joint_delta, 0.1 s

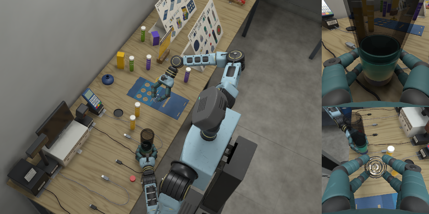R joints 29 87 -48 109 137 -57 4, 402 -256 239, 9 78 -61, 99 -12 -1, 22, tips 19 -18 131, 19 20 130, -19 20 130, -19 -19 131. L joints -5 30 -56 96 22 8 81, 346 -40 42, 56 -79 -26, -81 -58 0, 58, tips 19 43 130, 19 -31 131, -19 -31 131, -19 44 131. Torso joints 861. Base. Camera -7 694 1737, 20 -51 -84, -88 -47 7

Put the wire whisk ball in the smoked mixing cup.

R457631432595645561329486t499509497i500485494m500485494r500515495 L500499500500500501500486t500464492i501550473m501550473r501446480 T498 B500500500
